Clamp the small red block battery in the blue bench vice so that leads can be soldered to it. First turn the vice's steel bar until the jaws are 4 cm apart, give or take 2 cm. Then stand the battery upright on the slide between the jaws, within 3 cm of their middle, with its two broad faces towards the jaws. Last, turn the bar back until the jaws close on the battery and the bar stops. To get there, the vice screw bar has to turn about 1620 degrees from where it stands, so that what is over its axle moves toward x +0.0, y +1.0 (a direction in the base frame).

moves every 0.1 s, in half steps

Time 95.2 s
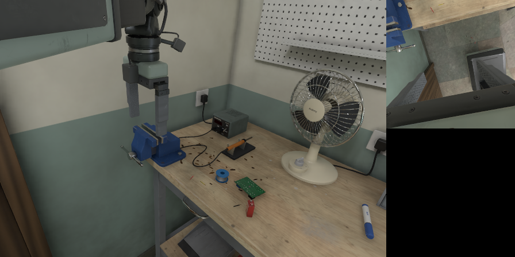C529 R477565374500600500566500425110e473498349

R500500500500500500484
R491500512507498494500
R477498532515496484468
R461492551523494475500
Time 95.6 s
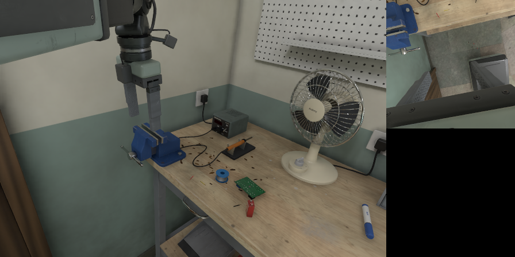C529 R474565378508599507568500426078e468498348

R448480566533492466475
R443468574538490463500
R441454578541490462483
R441442578541490462500
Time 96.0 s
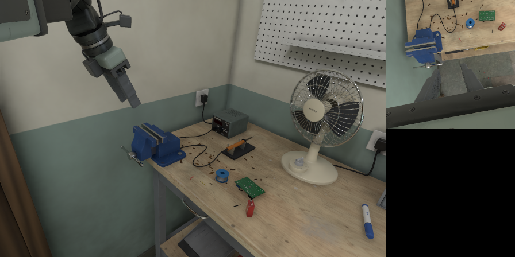C529 R461557394533588534573500431045e445498347

R441432578542490463484
R441420578542490465500
R441410578542490465484
R441400578544488466500
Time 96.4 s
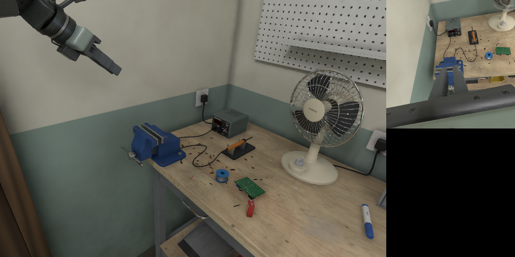C529 R449540411549563560577499437013e424498346

R442396576545488468487
R450400568540490470500
R458410557534492475500
R468428543529494481500
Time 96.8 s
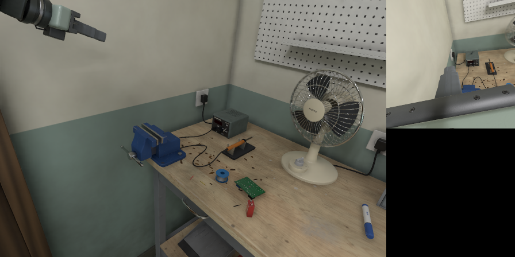C529 R438521425555535576581500442000e410498349

R478446530520496487500
R489468517512498492500
R497484507
R501494503
